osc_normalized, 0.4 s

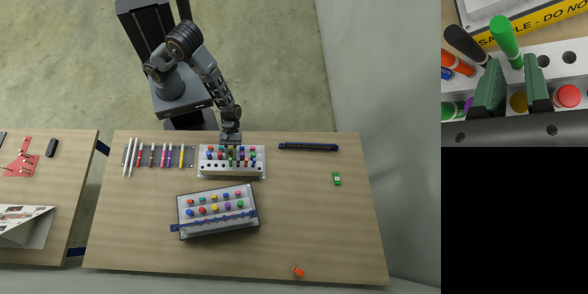R 504 197 1000, 79 -25 -56, -30 -95 0, 22. Base. Camera 834 122 1934, -38 4 -92, 26 96 -6

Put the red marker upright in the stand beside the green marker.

[-0.198, -0.339, 0.121, 0.142, 0.184, 0.070, 0.54, 0.000, 0.000, 0.000]
